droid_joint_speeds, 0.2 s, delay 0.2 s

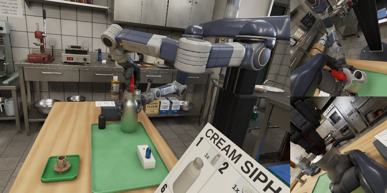R joints 88 19 -121 99 33 -7 66, 482 21 957, 28 94 -18, 96 -28 2, 61, tips 15 11 124, 21 92 126, 5 83 124, -13 89 121, -28 96 106. L joints 11 88 -82 55 122 -97 -91, 476 -3 1057, 0 0 -100, 76 65 -1, 20, tips 15 -27 124, 24 -63 125, 6 -62 125, -10 -43 56, -22 -42 51. Torso joints 623. Base. Camera 664 758 1266, -30 -90 -30, -95 29 9

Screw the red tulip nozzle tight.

[-0.01, 0.00, 0.01, -0.01, 0.00, 0.01, 0.00, 0.52, 0.000, 0.000, 0.000, 0.000, 0.000, 0.000, 0.000, 0.000, 0.000, 0.000, 0.000, 0.000, 0.000, 0.000, 0.000, -0.01, 0.01, 0.00, -0.02, 0.02, 0.00, 0.00, 0.75, 0.000, 0.016, 0.000, 0.000, -0.020, -0.001, 0.000, -0.024, 0.004, 0.000, 0.000, 0.000, 0.000, 0.000, 0.000, 0.001, 0.000, 0.000, 0.00]
